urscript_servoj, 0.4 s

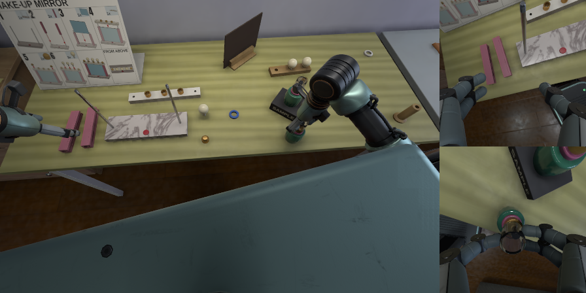R joints -6 46 135 41 -115 102, 352 -357 100, 8 -15 -99, 30 -94 17, 26, tips 0 -23 129, 12 20 131, -12 20 131. L joints 9 56 132 55 -98 95, 464 340 202, 43 -3 -90, -46 -87 -19, 82, tips 0 50 145, 12 -49 146, -12 -49 146. Torso joints 672. Base. Camera 111 -15 631, 40 -11 -91, -26 -97 0
servoj([-0.1097, 0.8075, 2.3639, 0.7187, -2.0096, 1.7796]) # right
rq_move(203) # right
set_thumb([0.000, -0.023, 0.129]) # right
set_index([0.012, 0.020, 0.131]) # right
set_middle([-0.012, 0.020, 0.131]) # right
servoj([0.1614, 0.9779, 2.3093, 0.9601, -1.7117, 1.6559]) # left
rq_move(89) # left
set_thumb([0.000, 0.050, 0.145]) # left
set_index([0.012, -0.049, 0.146]) # left
set_middle([-0.012, -0.049, 0.146]) # left
set_torso([0.672])
set_base([0.000, 0.000, 0.0000])

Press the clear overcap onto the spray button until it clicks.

servoj([-0.1059, 0.8222, 2.3501, 0.7368, -1.9956, 1.7808]) # right
rq_move(233) # right
set_thumb([0.000, -0.014, 0.126]) # right
set_index([0.012, 0.011, 0.127]) # right
set_middle([-0.012, 0.012, 0.127]) # right
